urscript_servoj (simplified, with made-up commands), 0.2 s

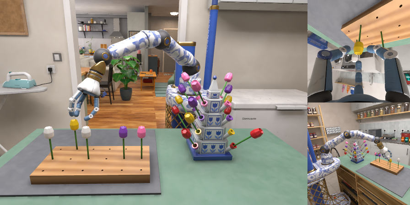R joints 42 56 -14 55 23 40 -91, 566 -545 187, 40 -34 -85, 83 54 17, 47, tips 0 -32 147, 28 15 147, -27 15 147. Torso joints 584. Base. Camera 1288 -275 452, -96 3 -28, 3 100 1
servoj([0.7394, 0.9831, -0.2375, 0.9628, 0.4069, 0.6923, -1.5933])
rq_move(171)
set_thumb([0.000, -0.032, 0.147])
set_index([0.028, 0.015, 0.147])
set_middle([-0.027, 0.015, 0.147])
set_torso([0.584])
set_base([0.000, 0.000, 0.0000])

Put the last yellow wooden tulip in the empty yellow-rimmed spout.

servoj([0.7428, 1.0306, -0.2374, 0.9059, 0.4059, 0.6999, -1.5824])
set_index([0.027, 0.016, 0.147])
